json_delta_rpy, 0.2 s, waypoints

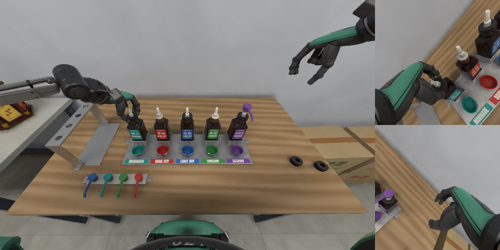R 518 -372 334, 0 0 -100, 98 21 0, 52, tips 15 13 124, 24 80 126, 6 80 126, -10 40 66, -21 39 59. L 492 224 177, -1 1 -100, -95 32 1, 33, tips 15 -24 124, 24 -72 125, 5 -71 125, -10 -40 58, -21 -40 53. Base. Head 0 41. Camera 127 1 520, 68 0 -73, 0 -100 0

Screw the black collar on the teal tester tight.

{"right": {"position": {"x": 0.1, "y": -0.5, "z": -0.4}, "thumb": {"thumb_x": 0.1, "thumb_y": -0.2, "thumb_z": -0.2}, "middle": {"middle_x": -0.2, "middle_y": 0.4, "middle_z": 0.2}, "ring": {"ring_x": -0.1, "ring_y": 0.0, "ring_z": -0.2}, "little": {"little_x": 0.2, "little_y": 0.0, "little_z": 0.0}}, "left": {"position": {"x": -0.5, "y": -0.3, "z": -0.3}, "rotation": {"roll": -0.5, "pitch": -0.1, "yaw": -23.5}, "grip": 0.19, "thumb": {"thumb_x": 3.0, "thumb_y": -36.1, "thumb_z": -14.3}, "index": {"index_x": -2.5, "index_y": 20.5, "index_z": -6.0}, "middle": {"middle_x": -0.1, "middle_y": 17.9, "middle_z": -7.1}, "ring": {"ring_x": -0.1, "ring_y": -0.8, "ring_z": -1.6}, "little": {"little_x": 0.1, "little_y": -0.7, "little_z": -0.9}}}
